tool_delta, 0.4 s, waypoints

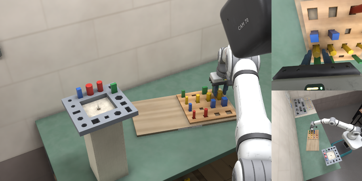R 341 902 1261, -3 98 17, -98 0 -17, 36. Camera 1738, -4 56 83, 100 7 0

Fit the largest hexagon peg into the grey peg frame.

R500500500499500500480
